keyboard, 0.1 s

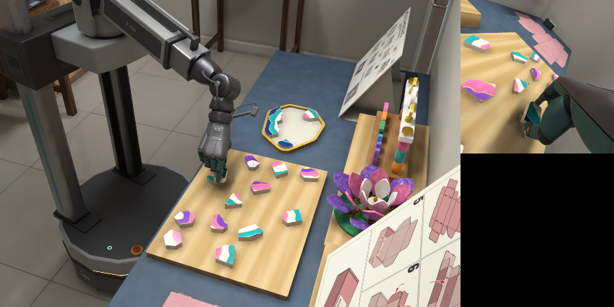R -26 813 949, -1 100 0, -23 0 -97, 17, tips 15 20 122, 15 72 123, 7 33 70, -8 28 65, -16 31 57. Base. Camera 1682, 0 62 79, 100 0 0

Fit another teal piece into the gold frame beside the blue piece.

> d8 w7 q8 x15
